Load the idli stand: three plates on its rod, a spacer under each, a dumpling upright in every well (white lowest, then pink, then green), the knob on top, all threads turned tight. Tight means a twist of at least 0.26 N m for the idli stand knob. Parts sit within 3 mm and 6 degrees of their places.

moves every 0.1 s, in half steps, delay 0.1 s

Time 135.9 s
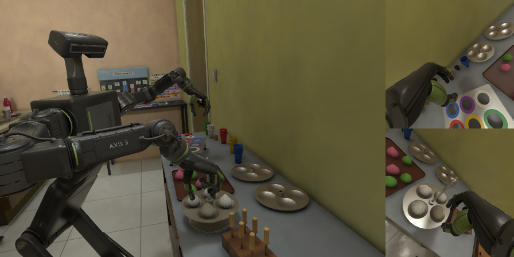C515 R499587400500600500595500532042t515518624i524576625m507575625r490540566l478539559e414539349 L506561551497599489401499511035t515478624i524429625m506428626r490459566l479461559e431539606

R455452451501538503500 L471538557483532504500e442558506
R455452451500538500500e451482488 L473538558485532502500e450554501
R454452452500536500500 L472540560485532502500
R455450455500536500500 L472540560483532504500
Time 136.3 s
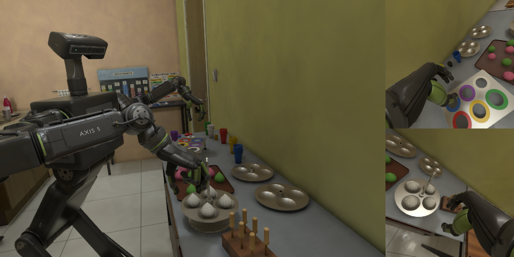C515 R490577390500600501600500504042t515518624i524576625m507575625r490540566l478539559e403536346 L499570564491597479406499534035t515478624i524429625m506428626r490459566l479461559e418552608

R456454453499536502500 L473542561484532507500
R457452452499536502500 L474540560487532509500
R457452452499536502500 L474540560489532510500
R457452452500536500500 L474540560489532510500
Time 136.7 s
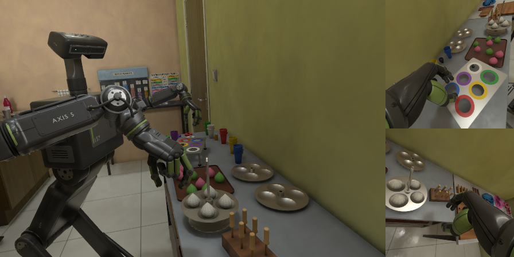C515 R480567380500600501597500477042t515518624i524576625m507575625r490540566l478539559e394534344 L493580577479593471417499556035t515478624i524429625m506428626r490459566l479461559e413556607

R456454453500536500500 L475540558491532511500
R458456455499534502500 L474542557490532512500
R463460460499530502500 L475542555490532512500
R473468469502522501500 L475542558490532512500
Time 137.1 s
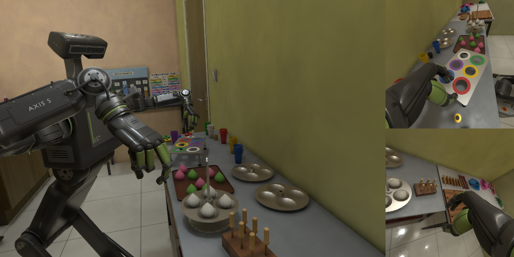C515 R472557370500600500588500453042t515518624i524576625m507575625r490540566l478539559e387533344 L487589589464588470432498574035t515478624i524429625m506428626r490459566l479461559e417553608

R482478479502514501500 L475542558491532511500
R490490489499508502500 L477546552491530511500
L481550542492524509500
L488546526497514505500e561480482
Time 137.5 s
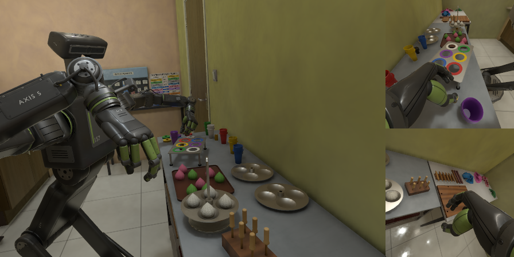C515 R468553367500600501583501444042t515518624i524576625m507575625r490540566l478539559e385532344 L481599601450582472451499587035t515478624i524429625m506428626r490459566l479461559e430544606

Re498496499 L496536510500506500500e534500488
L499518502e511506493
L498504499e502502497
Le498502499
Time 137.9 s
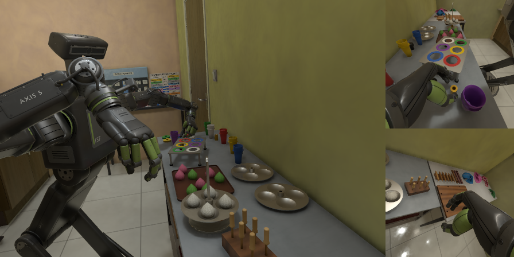C515 R468553367499600500583501445042t515518624i524576625m507575625r490540566l478539559e385532344 L480605603448581474455500589035t515478624i524429625m506428626r490459566l479461559e439542603

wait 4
R499500497
hold
hold
hold
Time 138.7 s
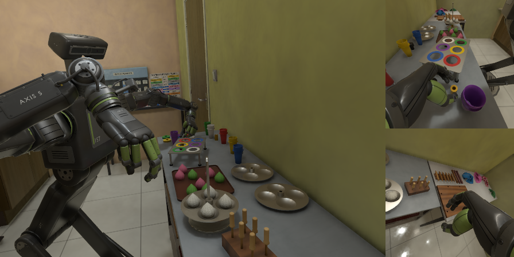C515 R469554366499600500583501445042t515518624i524576625m507575625r490540566l478539559e385532344 L480605603448581474455500589035t515478624i524429625m506428626r490459566l479461559e439542604

L497506498
L496518495500502500500
L494528494
L493530493
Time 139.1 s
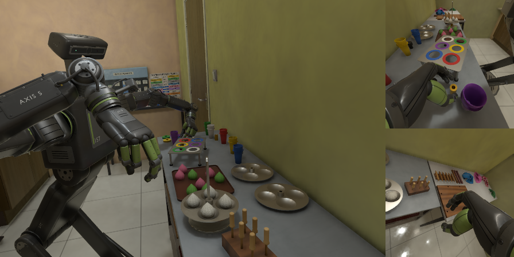C515 R468554366499600500583501445042t515518624i524576625m507575625r490540566l478539559e385532344 L480608603447581474456500590035t515478624i524429625m506428626r490459566l479461559e439542603

L490524494
L490518496
L494508499
hold
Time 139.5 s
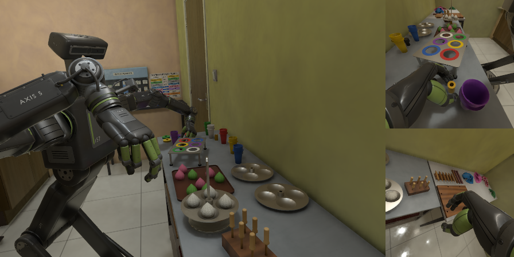C515 R469554366499600500583501445042t515518624i524576625m507575625r490540566l478539559e385532344 L478614602447581474456500590035t515478624i524429625m506428626r490459566l479461559e440543603

hold
Lt500495500i499505500m500505500
hold
Lt500495500i500505500m500506500
Lt500495500i500505500m500506500
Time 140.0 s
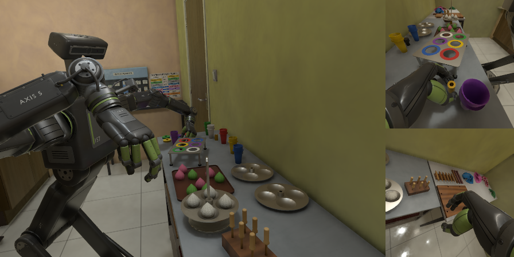C515 R469554366499600500583501445042t515518624i524576625m507575625r490540566l478539559e385532344 L478614602447581474456500590026t515474624i523433625m506433626r490459566l479461559e440543603

Lt500496500i500505500m500506500
Lt500496500i500505500m500506500
Lt500501500i500505500m500501500
Lt500498499i500501500m500502499
